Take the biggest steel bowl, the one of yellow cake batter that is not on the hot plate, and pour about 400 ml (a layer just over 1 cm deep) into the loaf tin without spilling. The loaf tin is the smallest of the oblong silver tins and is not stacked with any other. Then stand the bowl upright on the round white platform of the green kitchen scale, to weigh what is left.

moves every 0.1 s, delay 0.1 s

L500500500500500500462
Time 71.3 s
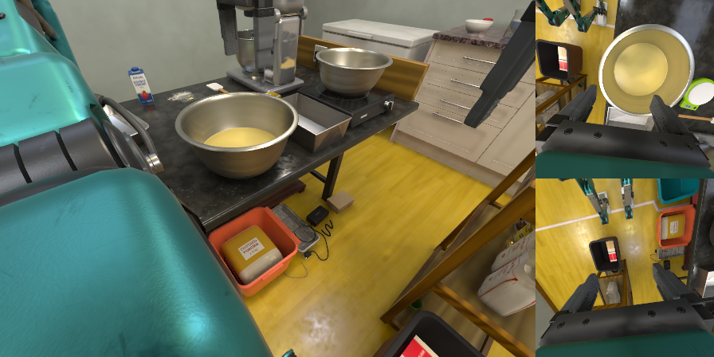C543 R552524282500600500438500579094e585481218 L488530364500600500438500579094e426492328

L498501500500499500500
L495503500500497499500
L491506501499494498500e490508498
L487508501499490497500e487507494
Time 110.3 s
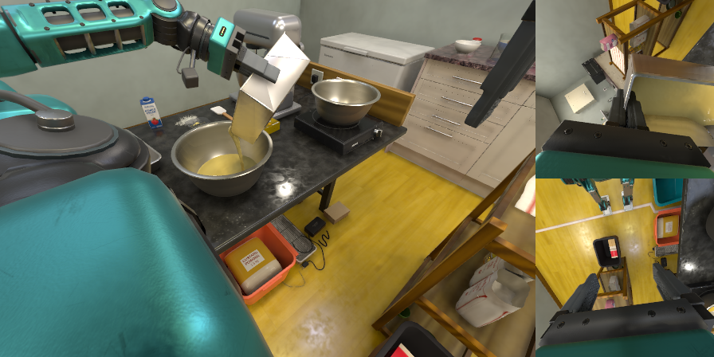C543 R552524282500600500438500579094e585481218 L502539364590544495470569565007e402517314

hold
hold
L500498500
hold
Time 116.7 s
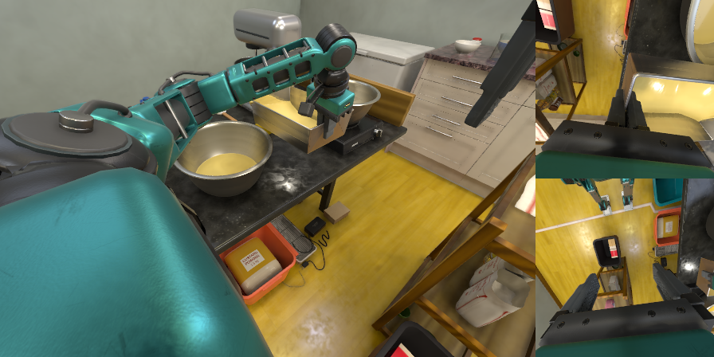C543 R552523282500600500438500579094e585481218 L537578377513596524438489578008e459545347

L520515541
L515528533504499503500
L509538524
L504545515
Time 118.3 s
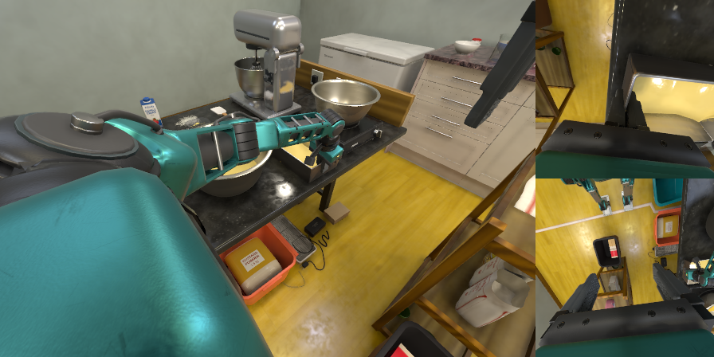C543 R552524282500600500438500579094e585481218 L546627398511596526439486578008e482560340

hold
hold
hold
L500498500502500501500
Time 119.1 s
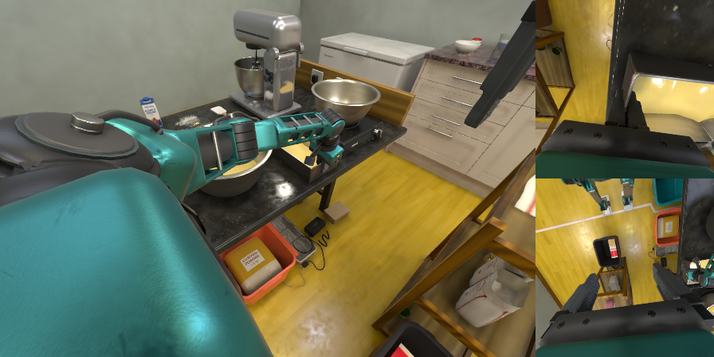C543 R552524282500600500438500579094e585481218 L546627398511596526439486578008e482560340

hold
hold
hold
L499499501500500500525
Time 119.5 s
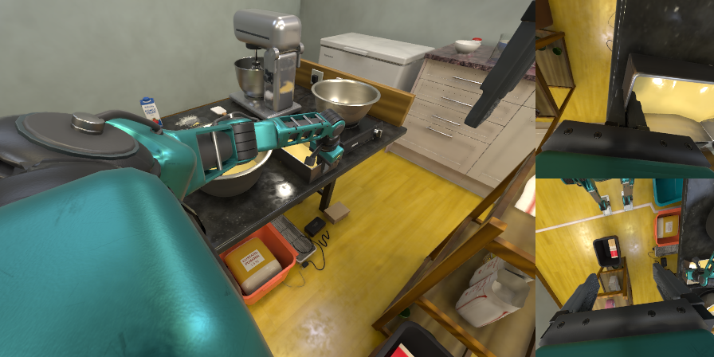C543 R552524282500600500438500579094e585481218 L546627397511596526439486578008e482560340

hold
hold
L500501500
hold
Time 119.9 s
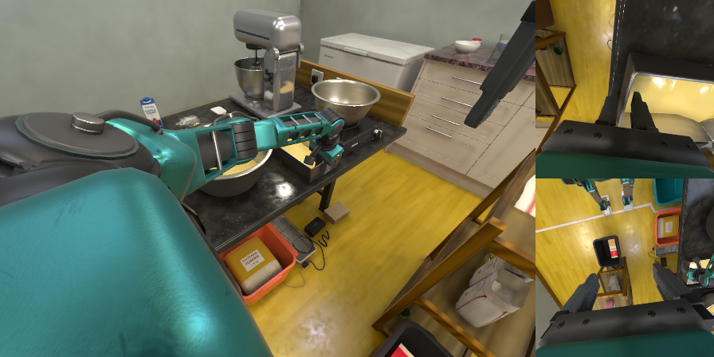C543 R552524282500600500438500579094e585481218 L546627398512596526439487578029e482560340

hold
hold
hold
L500499499
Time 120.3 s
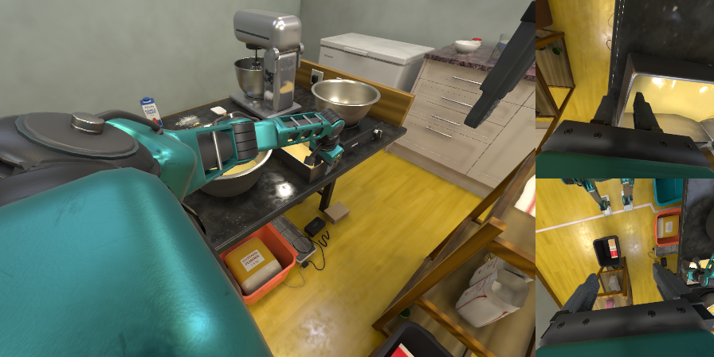C543 R552524282500600500438500579094e585481218 L546627398511596526439486578033e482560340

L499495498499500501500
L497488497
L496474493
L494462489
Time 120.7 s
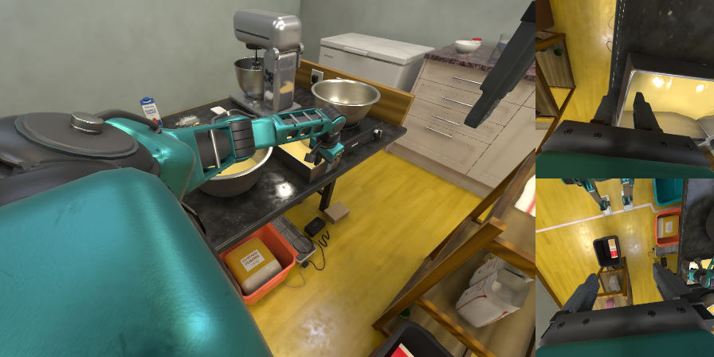C543 R552524282500600500438500579094e585481218 L545623396510596525439486578033e480559341

L492455486
L490452484
L486453481500501501500
L480457479501503502523
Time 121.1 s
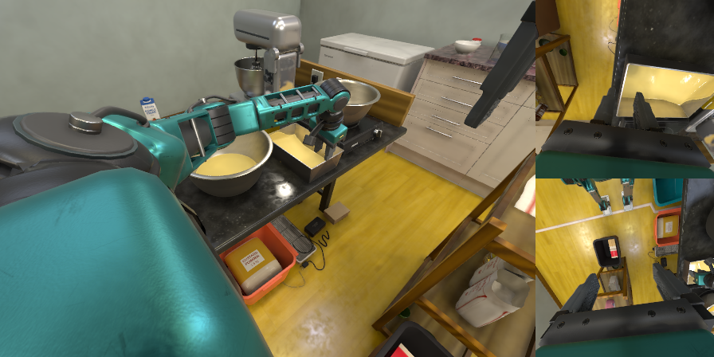C543 R552524282500600500438500579094e585481218 L541603390510596526439486578033e470554344

L471466477501506503500
L462475475501509504500e456483501
L456483475502512504500
L454488475503514505500
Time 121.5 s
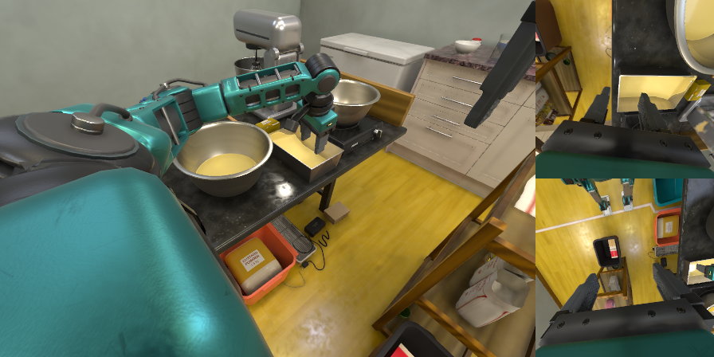C543 R552524282500600500438500579094e585481218 L527589380509596528448481583055e455548346

L454491475503514505500
L453494475502514506500
L452495476502515506500
L452496476503515506500
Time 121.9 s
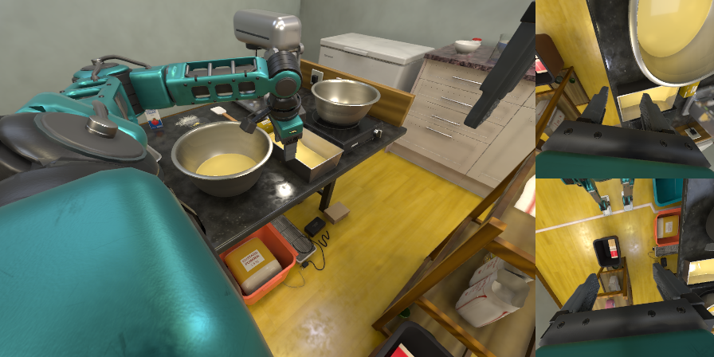C543 R552524282500600500438500579094e585481218 L507585369508595531469473591056e432537341

L452497476503515505500
L452498477503515505500e462451463
L451498478503514506500
L451499479503514506500
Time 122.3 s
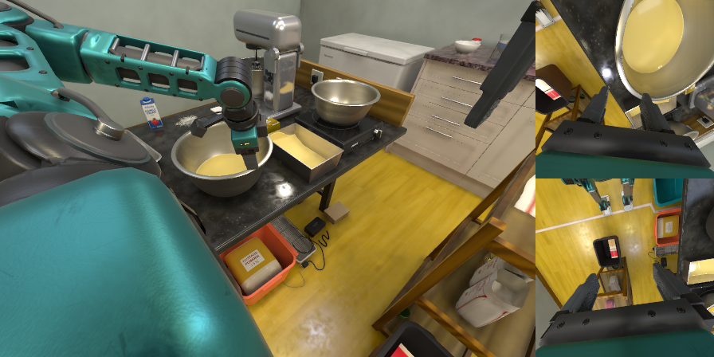C543 R552524282500600500438500579094e585481218 L485584358508594534493466594056e413516328

L451501480502514505500
L452503483502513505500
L456508492502510504500
L463513501502507503500
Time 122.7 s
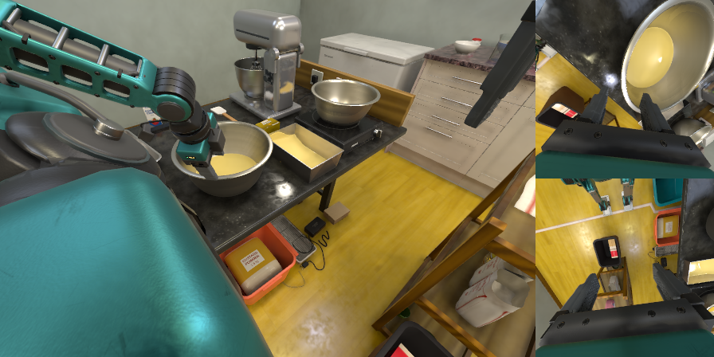C543 R552524282500600500438500579094e585481218 L464585351508593537515462592056e404497306

L475514507
L486511508
L495506504
L499501501e498503500
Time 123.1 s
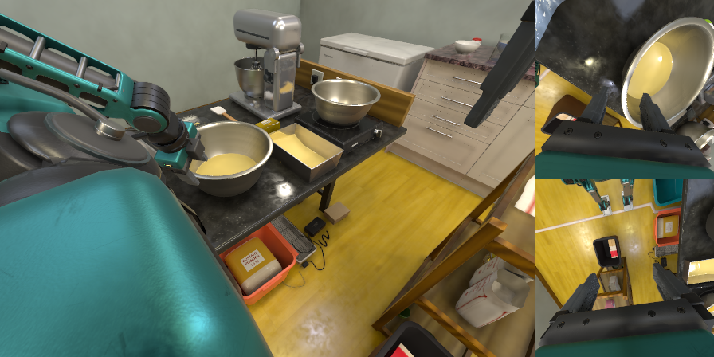C543 R552524282500600500438500579094e585481218 L455590353508592538519461590056e403493300

L500500500
hold
hold
hold
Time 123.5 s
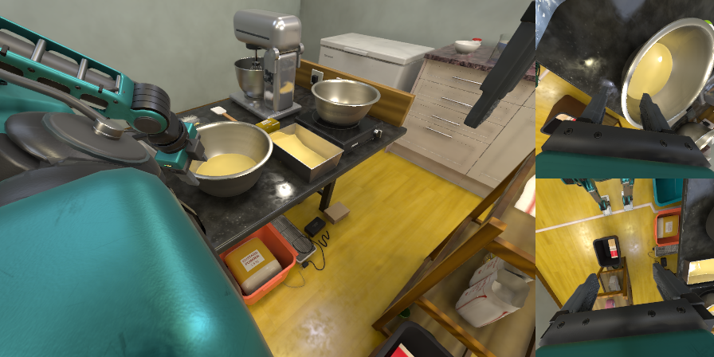C543 R552524282500600500438500579094e585481218 L455590353508592538519462590056e402494300

L500505502
L501511505
L502518509
L502524511
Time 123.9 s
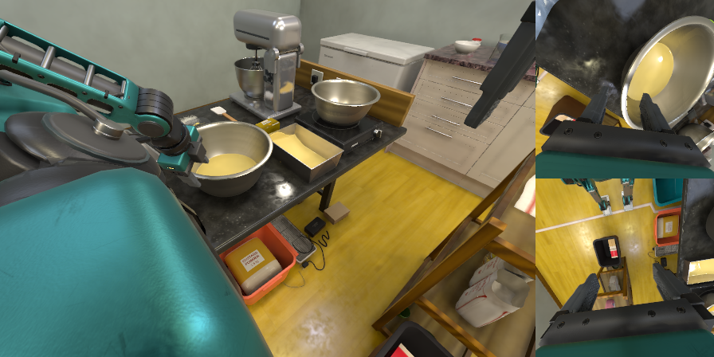C543 R552524282500600500438500579094e585481218 L455594354508592538519461590056e402496303

L502529512
L502530512500500500486
L502529512
L502527511
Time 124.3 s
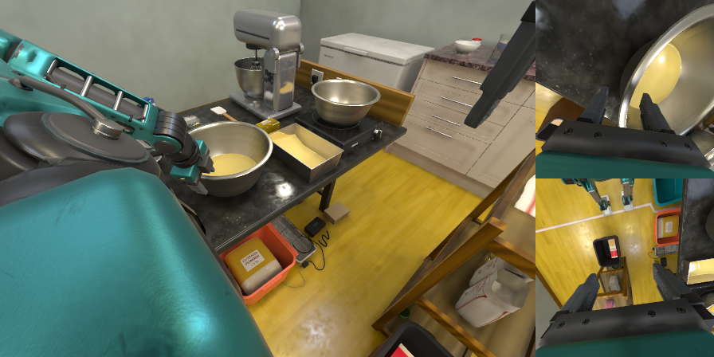C543 R552524282500600500438500579094e585481218 L456607360508592537519462590055e404504312

L502521508
L502513505
L501506503
hold
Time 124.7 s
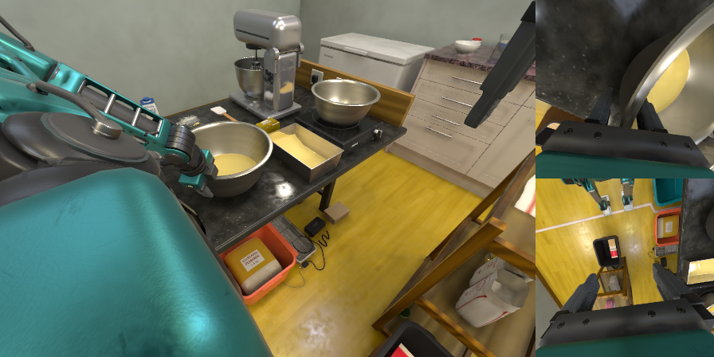C543 R552524282500600500438500579094e585481218 L457615363508592538519462590042e407511319

hold
L499499500500500500460
L499499500500500500460
L500500500500500500460
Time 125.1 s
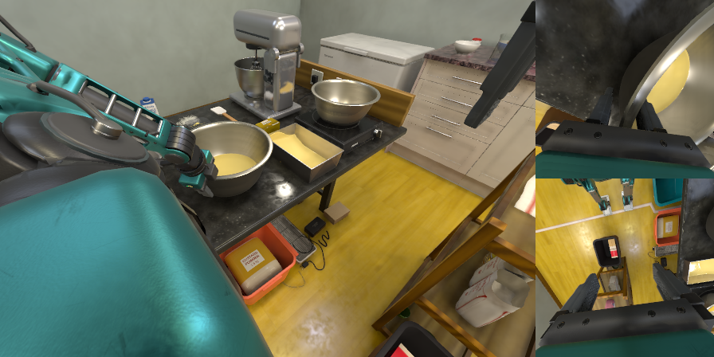C543 R552524282500600500438500579094e585481218 L457615363508592538519462590036e407511319

hold
hold
hold
hold
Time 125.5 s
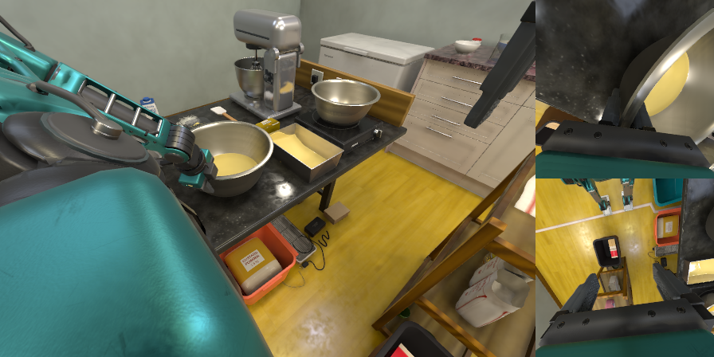C543 R552524282500600500438500579094e585481218 L456614363508592538518461591019e407511319

hold
hold
hold
hold
